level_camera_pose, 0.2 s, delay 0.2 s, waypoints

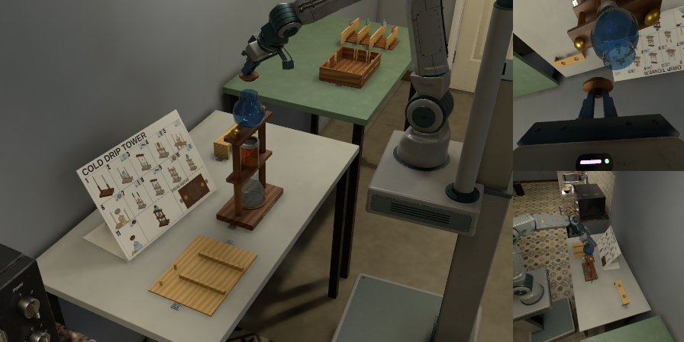R -31 711 1560, -44 79 42, -68 0 -73, 15. Base. Camera 1167, -1 56 83, 100 1 0
R492678640456579542432500427015 B500500500

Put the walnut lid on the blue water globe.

R492679627456579543430500428011
